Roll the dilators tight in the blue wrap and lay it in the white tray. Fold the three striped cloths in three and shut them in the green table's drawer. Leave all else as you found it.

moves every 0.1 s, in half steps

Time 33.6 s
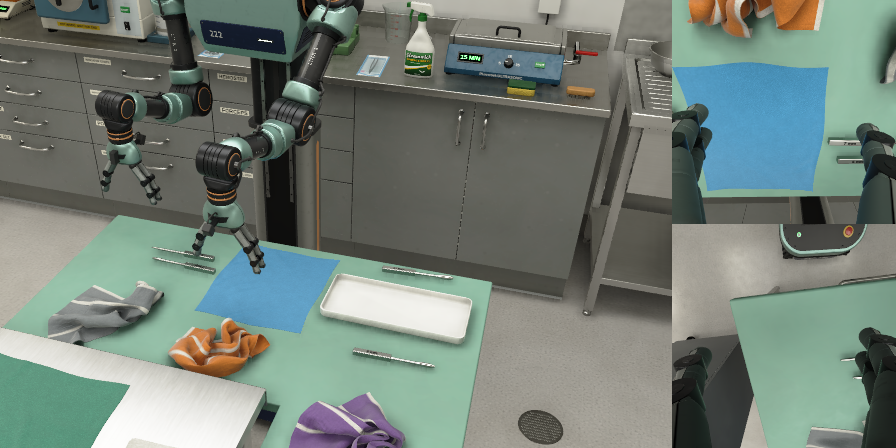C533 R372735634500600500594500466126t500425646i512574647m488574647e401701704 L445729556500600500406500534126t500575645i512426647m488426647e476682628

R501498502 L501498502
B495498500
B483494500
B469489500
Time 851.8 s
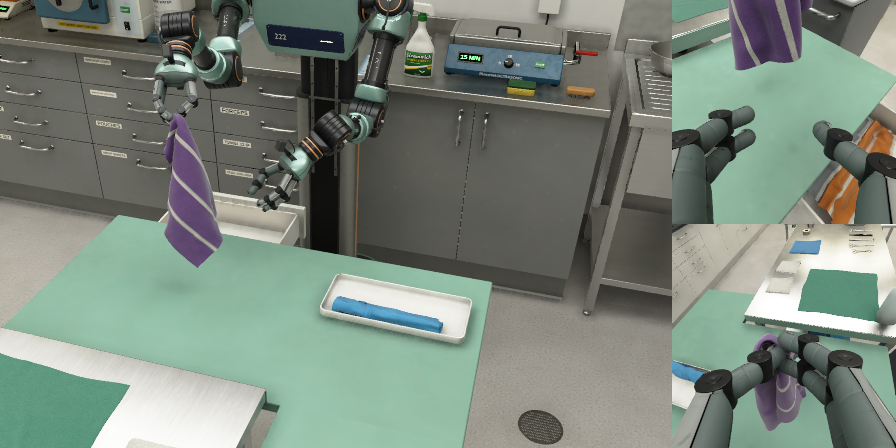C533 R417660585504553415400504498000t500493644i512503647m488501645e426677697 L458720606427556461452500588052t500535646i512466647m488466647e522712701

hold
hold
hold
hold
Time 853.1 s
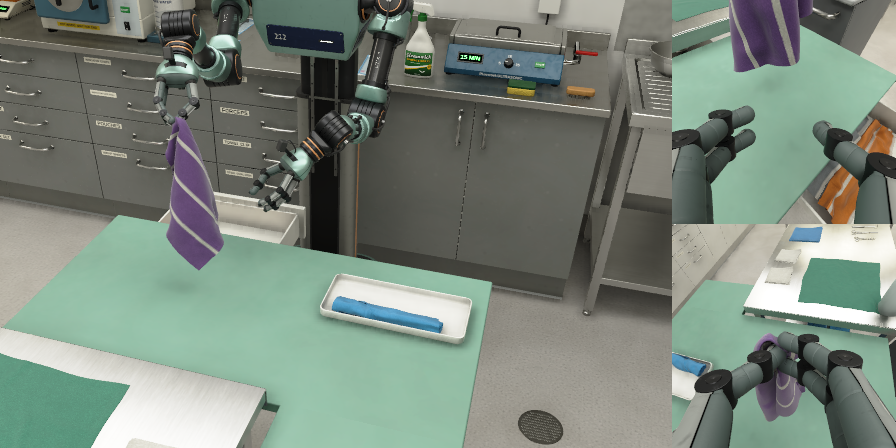C533 R418662585504558419400504498000t500493644i512503647m488501645e426675696 L458721606427556461452500588052t500535646i512466647m488466647e522713702

R505508509515500501500 L504500507
R506508511515500501500 L506500506
R506506511515500499500 L507502508
R506506511515500499500 L505502509498502501500
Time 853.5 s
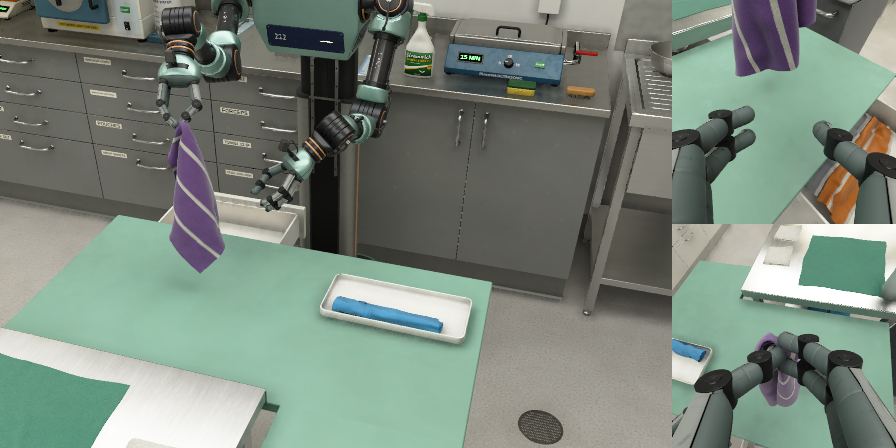C533 R419665587504568427400504499000t500493645i512503647m488501645e426671695 L459721607427556461453500588052t500535646i512466647m488466647e524714703

R506504513515500501500 L504500507
R504506513515500501500 L504500507500502500500
R504504513515500501500 L506500506
R504504513515500501500 L506502506
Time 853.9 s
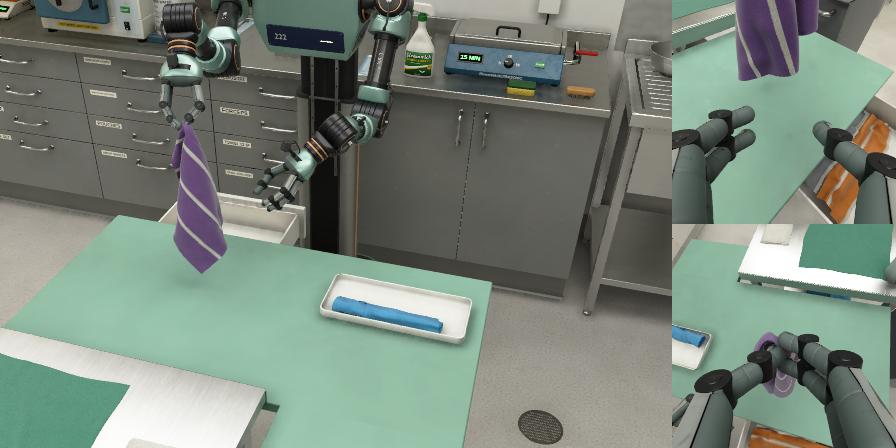C533 R420667589503576435400503499000t500493645i512503647m488501645e426667693 L460722609426556462454500589052t500535646i512466647m488466647e525714704

R504502513515500499500 L504502507500502500500
R505500515515500499500 L505500509
R505502515515500501500 L505500509
R506500517515500501500 L504500507500502500500
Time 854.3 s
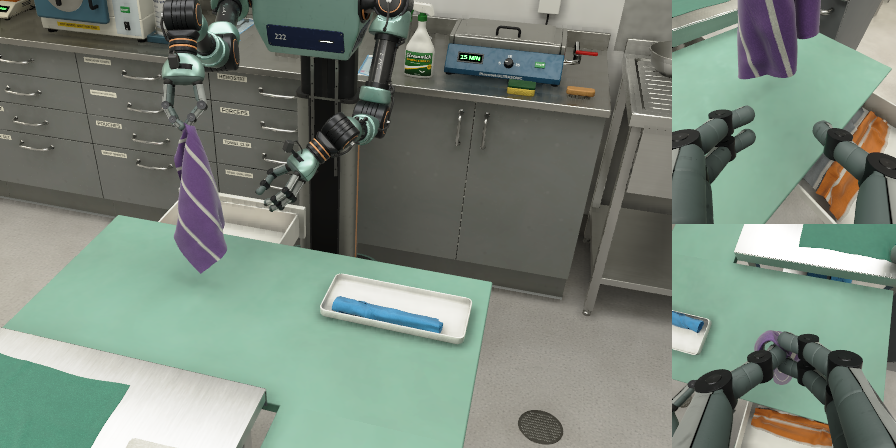C533 R421667592503582442400503499000t500493645i512503647m488501645e426663692 L461723609426556463455500589052t500535646i512466647m488466647e526715704

R506502517515500501500 L504502507
R506500517515500499500 L504502507
R506500517515500499500 L504502507
R504498518515500501500 L504500507500502500500
